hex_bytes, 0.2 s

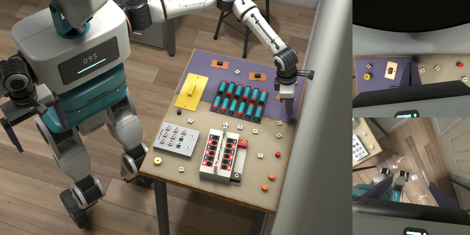R -408 1091 761, 0 100 0, -80 0 -59, 128. L 394 1343 1037, 21 98 -5, -20 0 -98, 3. Base. Camera 1384, -1 80 60, 100 2 0

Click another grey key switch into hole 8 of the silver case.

8008008008008008000007068666C381080A820FFF800800800
